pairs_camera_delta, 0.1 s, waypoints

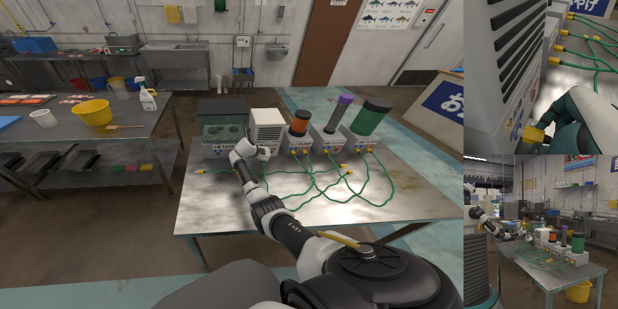R 162 5 884, -2 27 96, 100 -2 3, 4, tips 10 35 123, 15 63 125, 7 45 63, -10 43 56, -22 42 51. Base. Head -24 42. Camera 659, 1 -72 -69

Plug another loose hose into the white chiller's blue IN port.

position x=-1 y=-4 z=+2 rotation rx=+1.2 ry=-0.2 rz=-0.2 grip=-4 thumb thumb_x=+8 thumb_y=+21 thumb_z=-8 index index_x=+4 index_y=-22 index_z=-9 middle middle_x=+0 middle_y=+0 middle_z=+0 ring ring_x=+0 ring_y=-1 ring_z=+0 little little_x=+1 little_y=+0 little_z=+1 | base forward=+0 left=+0 turn_left=+0.0 | head pan=+0.1 tilt=+0.0
